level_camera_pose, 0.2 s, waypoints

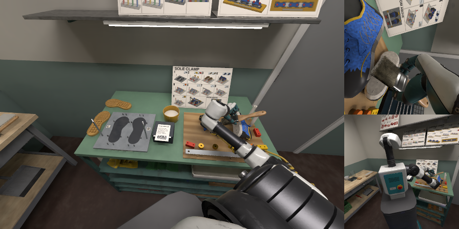R 351 529 488, 72 67 -16, 23 -1 97, 45, tips 15 16 124, 23 76 125, 7 77 126, -10 43 56, -22 42 51. Base. Head -30 45. Camera 670, 0 71 70, 100 0 0
R588632372572567484523499597045t500500500i500500500m500500500r500500500l500500500 B500500500 E500500

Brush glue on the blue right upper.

R594629369572567483523499597031t502531492i499484497m499484495 E501500
